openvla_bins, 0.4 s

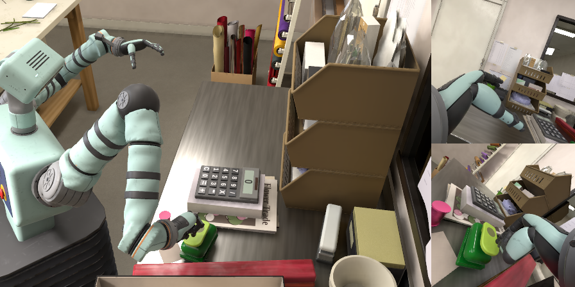R -54 221 1092, 26 56 79, 66 -70 28, 0, tips 18 37 67, 14 40 104, 5 36 63. L -219 -273 1448, 50 71 -49, -85 51 -13, 81, tips 13 10 103, 18 -89 104, 3 -89 105. Camera 951, 0 -78 -63

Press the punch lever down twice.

128 142 140 128 128 128 0 128 128 128 128 128 128 128 128 128 128 128 128 128 128 128 255 128 128 128 128 128 128 128 128 128
